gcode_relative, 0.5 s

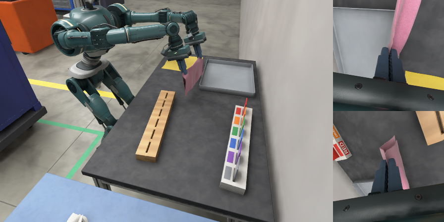R 650 -84 180, 35 0 -94, -94 2 -35, 2. L 655 128 181, 37 0 -93, -93 1 -37, 3. Base. Camera 983 -934 654, -36 70 -62, 89 45 0

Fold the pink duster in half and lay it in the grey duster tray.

T1 G91 G1 X-0.1 Y-0.1 Z-0.4 A-0.2 B-0.5 C0.0 S0.0
T2 G91 G1 X0.0 Y0.0 Z0.0 A0.0 B0.0 C0.0 S5.7
M100 (base) 52.6 37.5 3.2
